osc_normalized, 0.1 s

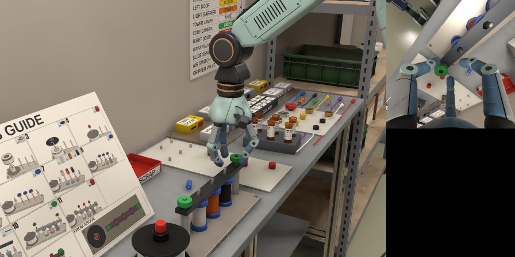R 380 -5 110, -1 1 -100, 96 27 0, 44, tips 0 -32 147, 25 14 146, -25 14 146. Base. Camera -57 858 543, 49 -80 -35, -85 -52 0

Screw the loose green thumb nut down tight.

[0.041, 0.023, 0.001, 0.000, 0.000, 0.000, 0.43, 0.000, 0.009, -0.001, 0.000, 0.000, 0.000, 0.000, 0.000, 0.000, 0.000, 0.000, 0.000]
